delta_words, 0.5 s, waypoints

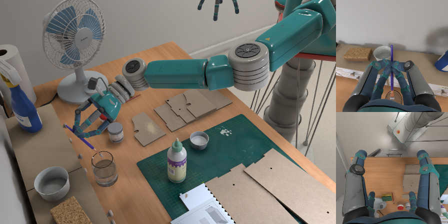R 186 583 1182, 0 100 0, -25 0 -97, 126, tips 0 -73 123, 72 0 123, 0 72 123, -72 0 123. L -237 605 564, -70 37 -61, -67 -65 37, 2, tips 0 7 122, 9 0 123, 0 -9 123, -9 0 123. Camera 1610, -1 69 72, 100 1 0

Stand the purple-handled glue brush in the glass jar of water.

R right 0 tipaway 0 L right 5 down 47 away 8 close 2t500496498i492500496m500508496r508500496
